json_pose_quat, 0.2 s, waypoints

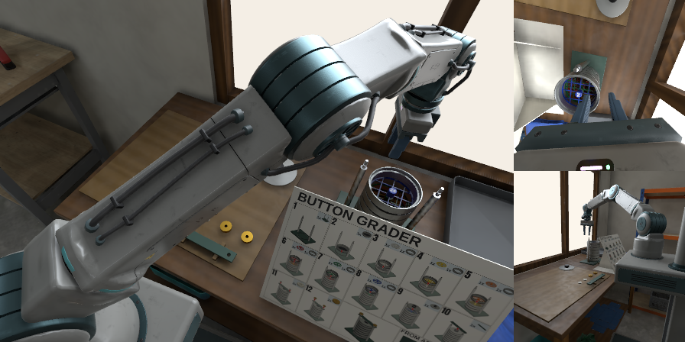R 608 -397 263, 1 0 -100, 99 14 1, 33. Base. Camera 59 -264 753, 59 21 -78, 35 -94 2
{"arm": {"position": [0.608, -0.397, 0.263], "rotation": [0.004, 0.656, 0.755, 0.002], "gripper": 0.033}, "base": [0.000, 0.000, 0.000]}

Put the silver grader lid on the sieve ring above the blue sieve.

{"arm": {"position": [0.614, -0.356, 0.255], "rotation": [-0.001, 0.713, 0.701, 0.002], "gripper": 0.037}}
